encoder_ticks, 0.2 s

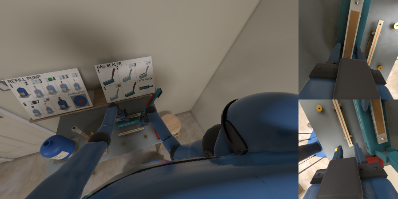R joints -8 1 93 18 -88 -67, 460 -91 132, 8 33 -94, 97 -24 0, 38. L joints -14 35 36 21 -69 -87, 586 8 92, -2 -34 -94, -100 7 0, 48. Torso joints 830. Base. Camera 99 -26 968, 56 -21 -80, -35 -94 0
1955,2065,3111,2254,1052,1281,38,1884,2447,2461,2287,1263,1058,48,830,0,0,2048

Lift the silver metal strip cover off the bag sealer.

1955,2064,3112,2254,1052,1281,38,1884,2447,2461,2288,1264,1058,20,830,0,0,2048
